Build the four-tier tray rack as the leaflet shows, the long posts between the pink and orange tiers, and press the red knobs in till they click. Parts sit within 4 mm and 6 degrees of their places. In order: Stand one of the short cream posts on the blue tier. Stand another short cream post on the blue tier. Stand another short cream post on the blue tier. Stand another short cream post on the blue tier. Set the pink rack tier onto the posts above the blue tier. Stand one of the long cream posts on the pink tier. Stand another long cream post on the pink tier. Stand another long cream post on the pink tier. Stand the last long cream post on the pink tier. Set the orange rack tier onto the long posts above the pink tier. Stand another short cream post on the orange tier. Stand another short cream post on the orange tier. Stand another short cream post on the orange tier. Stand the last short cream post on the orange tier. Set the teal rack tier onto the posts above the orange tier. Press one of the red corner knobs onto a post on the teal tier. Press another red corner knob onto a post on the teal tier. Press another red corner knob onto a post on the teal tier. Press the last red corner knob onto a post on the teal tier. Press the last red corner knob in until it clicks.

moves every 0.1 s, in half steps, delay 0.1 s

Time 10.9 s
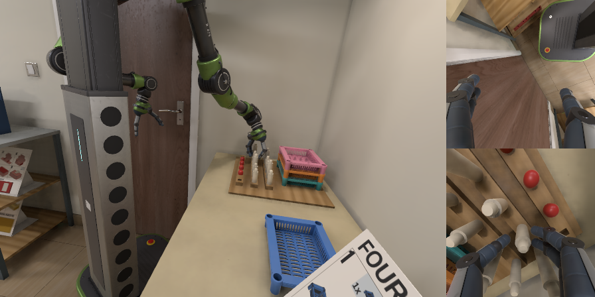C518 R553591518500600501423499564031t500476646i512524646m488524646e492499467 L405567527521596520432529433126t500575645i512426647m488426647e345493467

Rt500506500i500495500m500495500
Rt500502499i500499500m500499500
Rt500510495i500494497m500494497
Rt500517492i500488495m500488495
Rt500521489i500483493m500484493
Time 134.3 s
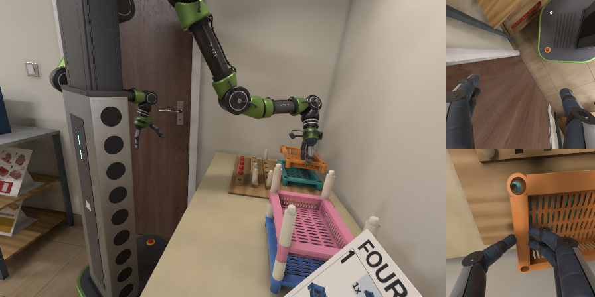C518 R598573460511599507513491599016t500485643i512518646m488518647e512513448 L405585526521596520432529433126t500575645i512426647m488426647e345511467

hold
hold
hold
R497498500501500499500
Rt500520491m500476489
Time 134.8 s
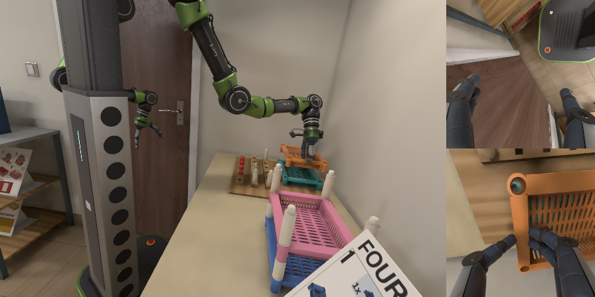C518 R598572460511599507514491599016t500485643i512518646m488518647e512513448 L405585526521596520432529433126t500575645i512426647m488426647e345510467

hold
R500494492
R502488477
R502478456
R503468433
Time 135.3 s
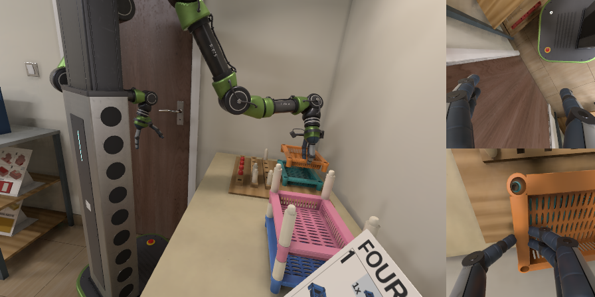C518 R599571458511599508513491599016t500485643i512518646m488518647e512514447 L405585526521596520432529433126t500575645i512426647m488426647e345510467

R502456413
R501448397
R497442387501500499500
R494438381
R488436382
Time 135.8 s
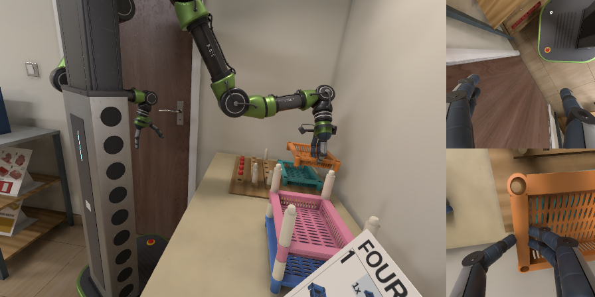C518 R599560435512599508513490599016t500485643i512518646m488518647e510516438 L405585526521596520432529433126t500575645i512426647m488426647e345510467

R482438382
R477438382t500519492i500478490m500475488
R471440383
R467440381501500499500
R462442383
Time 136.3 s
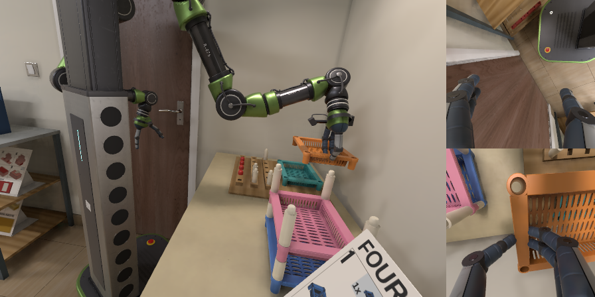C518 R596549412512599509513490599016t500485643i512518646m488518647e509516431 L405585526521596520432529433126t500575645i512426647m488426647e345511467

R457444383
R451448387500498500500
R447454385
R441460386
R437466387
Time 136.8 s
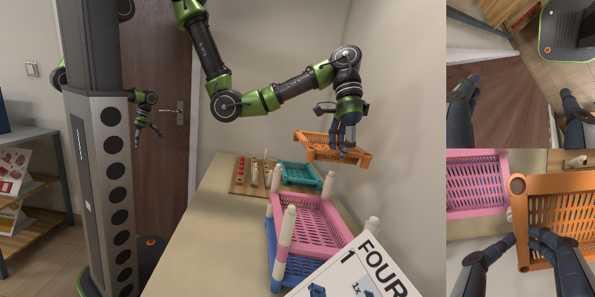C518 R586538387512599509512489599016t500485644i512518646m488518647e507517423 L405585526521596520432529433126t500575645i512426647m488426647e345511467

R432472388
R429480388501500499500
R425488389
R425496392
R425504398
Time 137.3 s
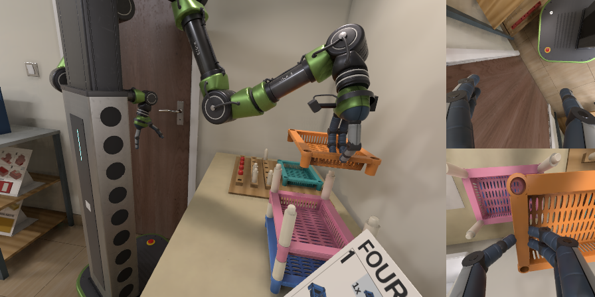C518 R572533362513599510512488599016t500485644i512518646m488518647e502517414 L405585526521596520432529433126t500575645i512426647m488426647e345511467

R433510410
R445514427
R462516450
R477516471
R488512489t500519493i500477489
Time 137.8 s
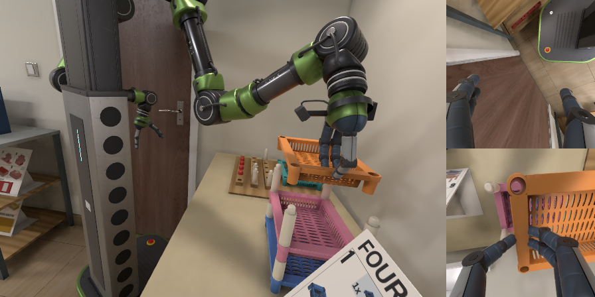C518 R560537345513599510512488599016t500485644i512518646m488518647e496518408 L405585526521596521432529433126t500575645i512426647m488426647e345511467

hold
R499502501
hold
Rt500521491i500479490m500477489
hold
hold
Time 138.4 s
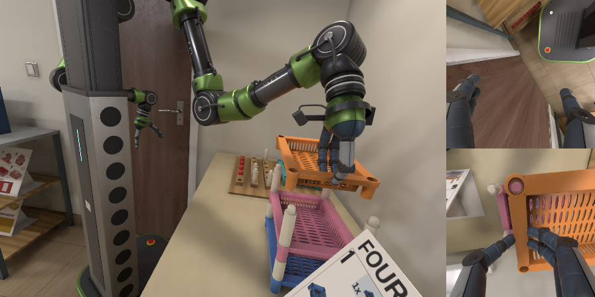C518 R559538344513599510512489599016t500484645i512517646m488517647e496518408 L405585526521596521432529433126t500575645i512426647m488426647e345511467

hold
hold
R497496503
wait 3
R495500482497500500500
R492502464493500502500
R490508448489502503500
R491514447487502502500
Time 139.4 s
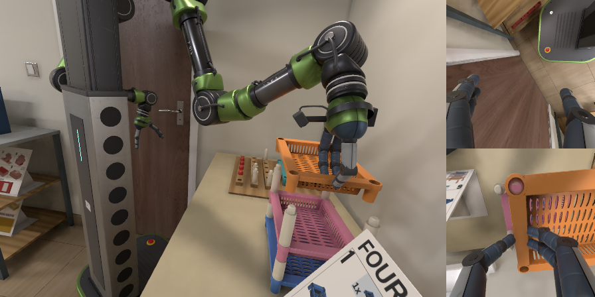C518 R559538341512599507512491599016t500484645i512517646m488517647e496518407 L405585526521596521432529433126t500575645i512426647m488426647e345511467

R494522462
R495524482494500500500
R496524496
R497522500
R499522501497500500500
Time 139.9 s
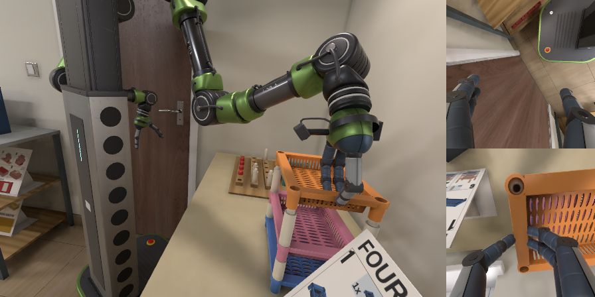C518 R558543334511599502513497599016t500484645i512517646m488517647e495518406 L405585526521596521432529433126t500575645i512426647m488426647e345511467

R499520501494500500500
hold
R499504501
hold
hold
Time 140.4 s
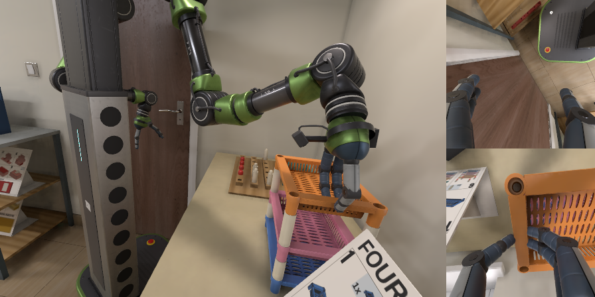C518 R558546334511599499513499599016t500484645i512517646m488516646e494518408 L405585526521596520432529433126t500575645i512426647m488426647e345510467

R499498501
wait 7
Rt500515494i500485494m500483493
Rt500504499i500496499m500495499
Rt500499500i500501500m500501500
Rt500498500i500502500m500502500
Rt500497500i500503500m500503500
Rt500496500i500504500m500505500
Rt500488500i500511500m500511499
Rt500490500i500509500
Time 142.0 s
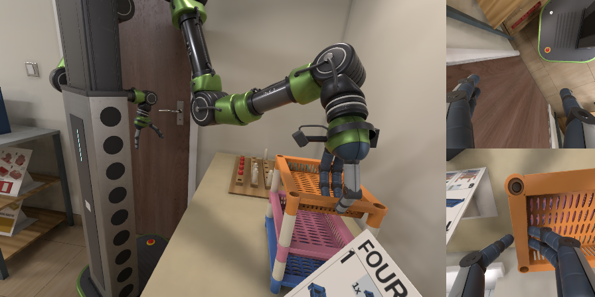C518 R558546334511599499513499599024t500479645i512521646m488520647e494518408 L405585526521596521432529433126t500575645i512426647m488426647e345511467

Rm500507500
hold
R499492501
R499474501
R498456509500498500500
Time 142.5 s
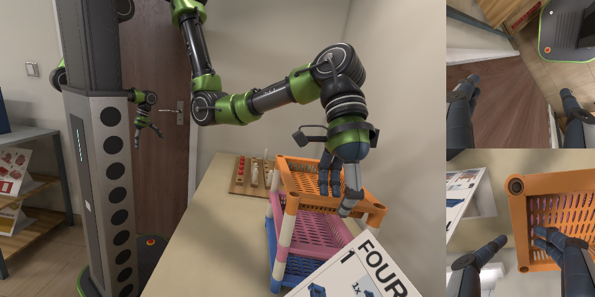C518 R558546334511599499513499599043t500470645i512529646m488530647e494518408 L405585526521596521432529433126t500575645i512426647m488426647e345511467

R502446540500492500500
R507446576500486503500
R507458609500480503500
R508472626499478504500
R507486633500476503500
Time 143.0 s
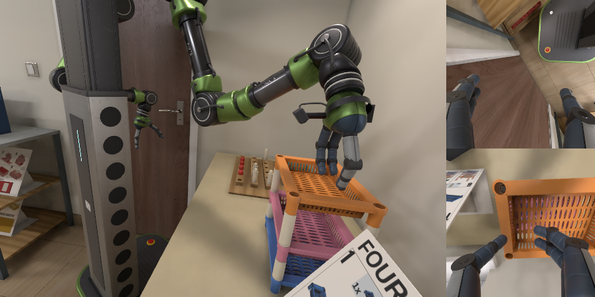C518 R559536345510599500506500600043t500469645i512529646m488530647e494519411 L405585526521596521432529433126t500575645i512426647m488426647e345511467

R509494634500476503500
R506502634500476503500
R505508636500476503500
R503514634500476503500
R502520633500476503500
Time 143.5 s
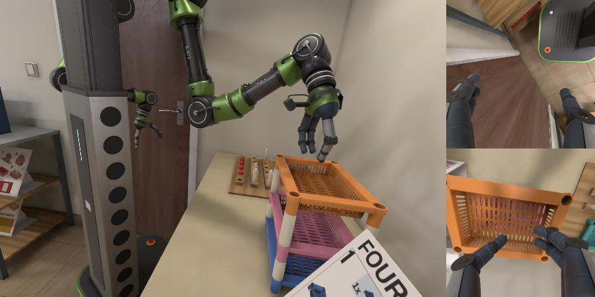C518 R561535373508600500488501599043t500469645i512529646m488530647e487523424 L405585526521596521432529433126t500575645i512426647m488426647e345511467

R502526633502478504500
R501532630502476504500
R501536627500476503500
R500542626500476503500
R498548625500476503500
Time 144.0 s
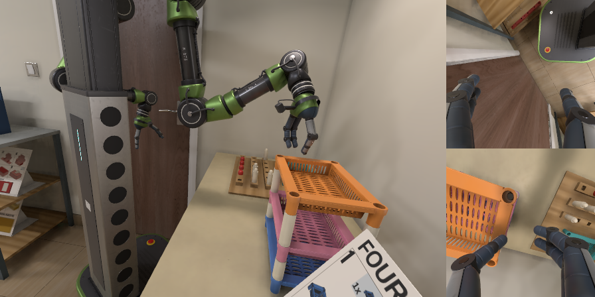C518 R561541402505600500471501596043t500469645i512529646m488530647e478526432 L405585526521596521432529433126t500575645i512426647m488426647e345511467

R498552622500476503500
R497558621500476503500
R496564618502476504500
R496570615502476504500 L500500500
R498574611502476504500
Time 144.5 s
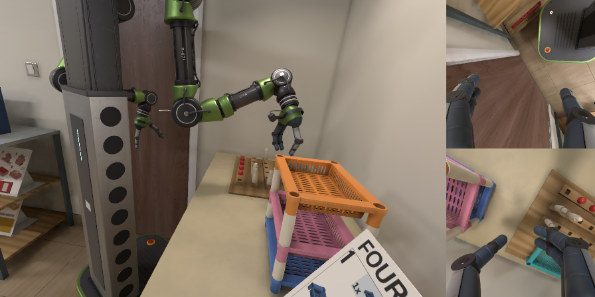C518 R561553429502600500454501589043t500469645i512529646m488530647e471526434 L405585526521596520432529433126t500575645i512426647m488426647e345511467

R496580606500478503500
R497582599501478501500
R497582578501482501500
R497574554501486501500
R497556530
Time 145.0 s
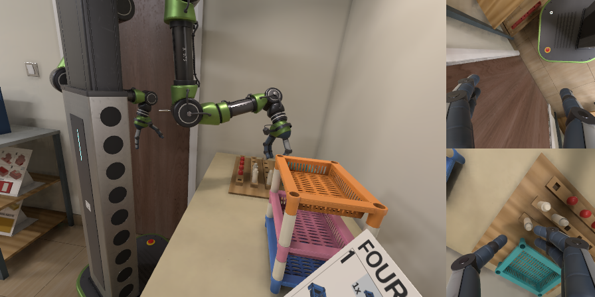C518 R561572452500600499439500579043t500469645i512529646m488530647e470526435 L405585526521596520432529433126t500575645i512426647m488426647e345511467

R499536513
hold
R499506499
hold
hold
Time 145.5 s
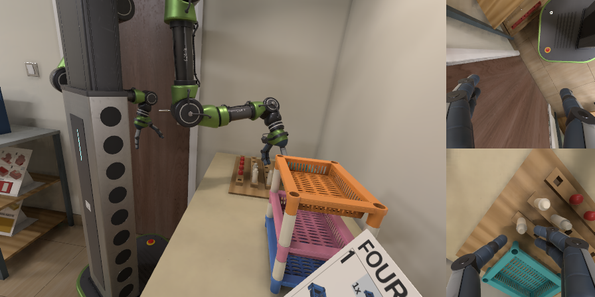C518 R560578455499600500437500578043t500469645i512529646m488530647e470526435 L405585526521596520432529433126t500575645i512426647m488426647e345511467

hold
hold
hold
R500500497
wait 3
R500516500t500504501i500496501m500495500
R500536500
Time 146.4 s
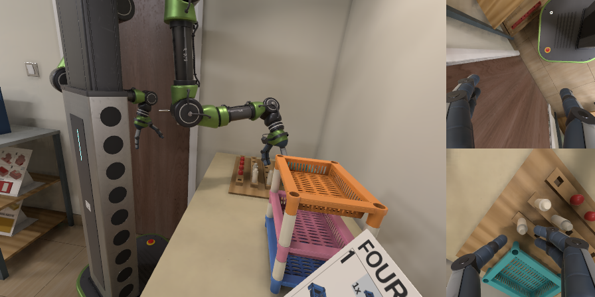C518 R560578454499600500437500578043t500469645i512529646m488530647e470526435 L405585526521596520432529433126t500575645i512426647m488426647e345511467

R500556500t500502500i500499500m500498500
R500564500t500510497i500492498m500492498
R500554500t500501500i500499500m500499500
R499536499
R499518499i500502501
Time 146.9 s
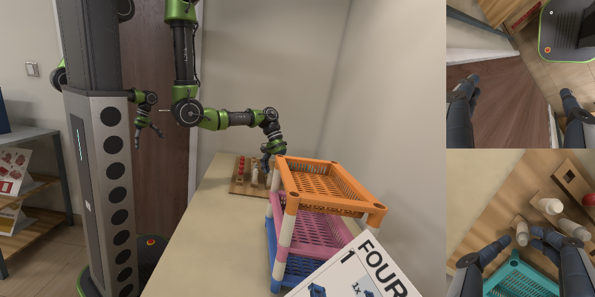C518 R561589455499600500437499578028t500477644i512523646m488523646e471526435 L405585526521596520432529433126t500575645i512426647m488426647e345511467

hold
hold
hold
Rt500505500i500495500m500496500
Rt500513500i500488500m500488500
Ri500488500m500488500
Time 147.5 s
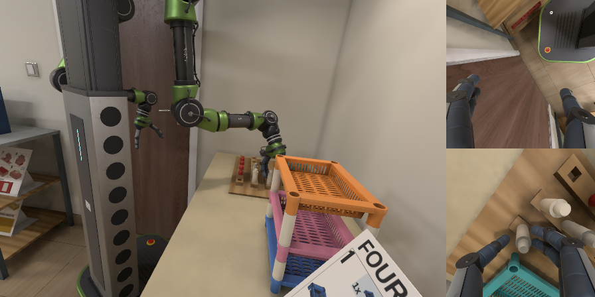C518 R561591454499600500437500578032t500475646i512524647m488524647e471526435 L405585526521596520432529433126t500575645i512426647m488426647e345511467

Rt500503500i500498500m500498500
Rt500506497i500495498m500495498
Rt500514493i500489495m500490495
Rt500521490i500483493m500484493
Rt500519491
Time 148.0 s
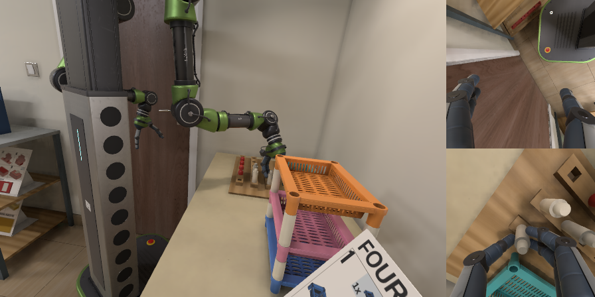C518 R561591454499600500437500578014t500485645i512516646m488516646e471526435 L405585526521596520432529433126t500575645i512426647m488426647e345511467

R500496500
R500480500
R499460499500500497500t500517492
R500432494500502497500i500483493
R502410486500504500500
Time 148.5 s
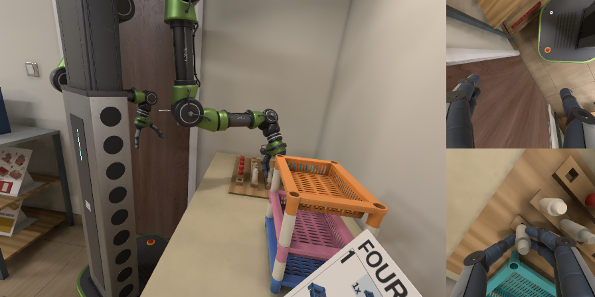C518 R561588454500600500438500578012t500486644i512516646m488515646e470526435 L405585526521596520432529433126t500575645i512426647m488426647e345511467

R506392473500508500500
R509384460500508500500
R513382447500508500500
R515386435500510500500
R514392424499510501500
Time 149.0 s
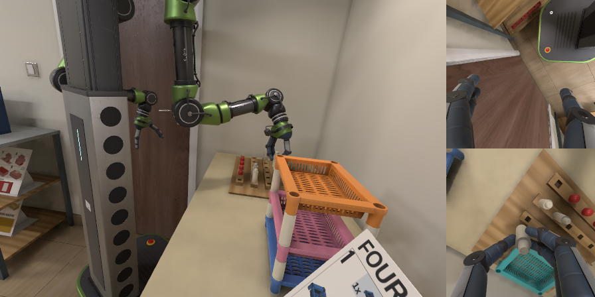C518 R562566448501600500441500581012t500486644i512516646m488515646e471526435 L405585526521596520432529433126t500575645i512426647m488426647e345511467

R515398414499510501500
R515406406499508501500
R514412400500508500500
R514420394500510500500
R514426389497510500500
